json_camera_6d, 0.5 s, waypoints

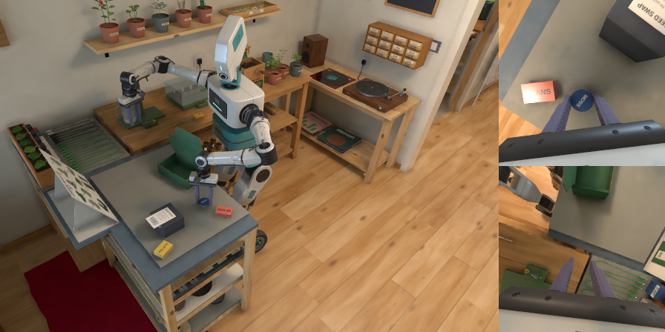R -632 -247 1965, -5 77 63, -59 49 -64, 40. L -224 180 1758, -6 83 56, -99 -10 6, 52. Base. Camera 1307, 5 -77 -63
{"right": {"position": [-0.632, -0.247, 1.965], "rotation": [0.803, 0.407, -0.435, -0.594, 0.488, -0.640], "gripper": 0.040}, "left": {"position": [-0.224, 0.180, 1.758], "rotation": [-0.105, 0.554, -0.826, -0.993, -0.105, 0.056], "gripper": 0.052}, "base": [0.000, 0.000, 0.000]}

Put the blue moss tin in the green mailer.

{"right": {"position": [-0.632, -0.248, 1.965], "rotation": [0.803, 0.407, -0.435, -0.594, 0.488, -0.639], "gripper": 0.040}, "left": {"position": [-0.284, 0.080, 1.781], "rotation": [-0.257, 0.534, -0.806, -0.964, -0.202, 0.174], "gripper": 0.042}, "base": [0.000, 0.000, 0.000]}
